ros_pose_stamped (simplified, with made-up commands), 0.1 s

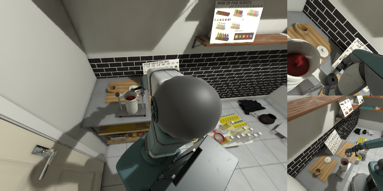R 388 -184 1067, 0 0 -100, 85 -52 0, 21, tips 17 22 125, 15 71 125, 6 45 69. Base. Head -39 49. Camera 0 123 1598, 51 -42 -75, -63 -77 0
pose: {position: {x: 0.3882, y: -0.1837, z: 1.0673}, orientation: {x: 0.873, y: 0.488, z: 0.000, w: 0.001}}
gripper: {position: 0.0210}
thumb: {thumb_x: 0.0166, thumb_y: 0.0220, thumb_z: 0.1247}
index: {index_x: 0.0148, index_y: 0.0711, index_z: 0.1250}
middle: {middle_x: 0.0063, middle_y: 0.0448, middle_z: 0.0692}
base: {forward: 0.0000, left: 0.0000, turn_left: 0.000}
head: {pan: -0.688, tilt: 0.849}

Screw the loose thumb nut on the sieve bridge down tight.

pose: {position: {x: 0.3880, y: -0.1842, z: 1.0674}, orientation: {x: 0.873, y: 0.488, z: 0.000, w: 0.001}}
gripper: {position: 0.0177}
thumb: {thumb_x: -0.0004, thumb_y: 0.0260, thumb_z: 0.1247}
index: {index_x: 0.0298, index_y: 0.0671, index_z: 0.1250}
middle: {middle_x: 0.0063, middle_y: 0.0448, middle_z: 0.0685}
